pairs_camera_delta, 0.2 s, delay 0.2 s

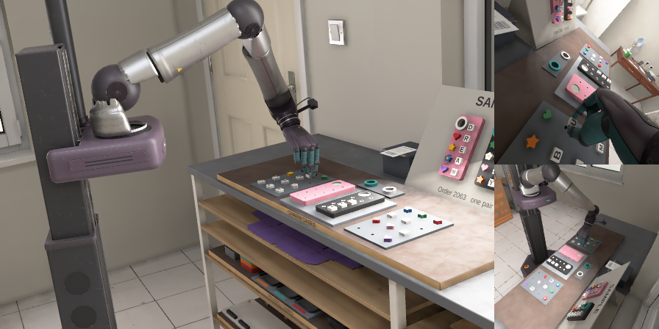R 176 21 1881, 11 95 28, 48 20 -85, 5, tips 15 32 125, 16 60 126, 7 44 64, -10 41 57, -22 41 51. Base. Camera 639, -10 -95 -29

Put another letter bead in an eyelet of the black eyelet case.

position x=+35 y=-2 z=-85 rotation rx=+0.0 ry=+0.0 rz=+0.1 grip=-5 thumb thumb_x=+1 thumb_y=+11 thumb_z=-3 index index_x=+1 index_y=-9 index_z=-4 middle middle_x=+0 middle_y=+1 middle_z=-1 ring ring_x=+0 ring_y=+1 ring_z=-1 little little_x=+0 little_y=+0 little_z=+0 | base forward=+0 left=+0 turn_left=+0.0
